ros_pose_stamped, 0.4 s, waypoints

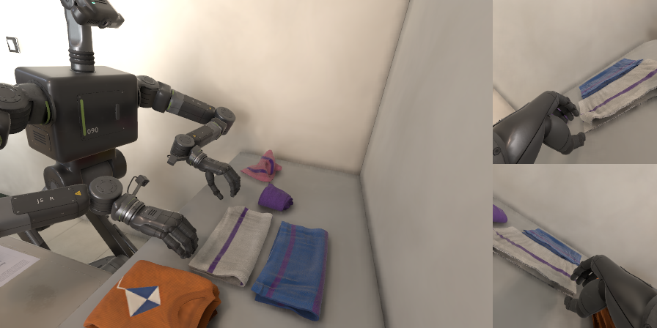R 509 -128 844, 45 20 -87, 87 14 48, 32, tips 15 24 124, 21 70 125, 4 71 125, -13 71 122, -28 73 110. L 471 135 855, 49 -3 -87, -87 -15 -48, 32, tips 15 -23 124, 21 -70 125, 4 -71 125, -13 -71 122, -27 -73 109. Base. Camera 842 -541 1304, -38 83 -40, 89 45 9
right_pose: {position: {x: 0.5093, y: -0.1285, z: 0.8444}, orientation: {x: 0.614, y: 0.748, z: 0.227, w: 0.113}}
right_gripper: {position: 0.0319}
right_thumb: {thumb_x: 0.0150, thumb_y: 0.0236, thumb_z: 0.1244}
right_index: {index_x: 0.0209, index_y: 0.0704, index_z: 0.1252}
right_middle: {middle_x: 0.0038, middle_y: 0.0705, middle_z: 0.1252}
right_ring: {ring_x: -0.0127, ring_y: 0.0711, ring_z: 0.1218}
right_little: {little_x: -0.0280, little_y: 0.0730, little_z: 0.1097}
left_pose: {position: {x: 0.4711, y: 0.1347, z: 0.8547}, orientation: {x: -0.730, y: 0.635, z: -0.200, w: 0.155}}
left_gripper: {position: 0.0320}
left_thumb: {thumb_x: 0.0148, thumb_y: -0.0234, thumb_z: 0.1241}
left_index: {index_x: 0.0211, index_y: -0.0703, index_z: 0.1249}
left_middle: {middle_x: 0.0037, middle_y: -0.0705, middle_z: 0.1252}
left_ring: {ring_x: -0.0127, ring_y: -0.0710, ring_z: 0.1219}
left_little: {little_x: -0.0275, little_y: -0.0731, little_z: 0.1091}
base: {forward: 0.0000, left: 0.0000, turn_left: 0.000}

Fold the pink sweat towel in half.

right_pose: {position: {x: 0.5053, y: -0.1201, z: 0.8845}, orientation: {x: 0.623, y: 0.751, z: 0.209, w: 0.066}}
right_gripper: {position: 0.0358}
right_thumb: {thumb_x: 0.0150, thumb_y: 0.0216, thumb_z: 0.1244}
right_index: {index_x: 0.0209, index_y: 0.0731, index_z: 0.1252}
right_middle: {middle_x: 0.0037, middle_y: 0.0732, middle_z: 0.1253}
right_ring: {ring_x: -0.0127, ring_y: 0.0731, ring_z: 0.1218}
right_little: {little_x: -0.0279, little_y: 0.0759, little_z: 0.1097}
left_pose: {position: {x: 0.4644, y: 0.1538, z: 0.8846}, orientation: {x: -0.723, y: 0.658, z: -0.173, w: 0.118}}
left_gripper: {position: 0.0369}
left_thumb: {thumb_x: 0.0148, thumb_y: -0.0205, thumb_z: 0.1241}
left_index: {index_x: 0.0211, index_y: -0.0732, index_z: 0.1249}
left_middle: {middle_x: 0.0037, middle_y: -0.0725, middle_z: 0.1252}
left_ring: {ring_x: -0.0127, ring_y: -0.0741, ring_z: 0.1219}
left_little: {little_x: -0.0275, little_y: -0.0751, little_z: 0.1091}
base: {forward: -0.0001, left: 0.0000, turn_left: 0.000}
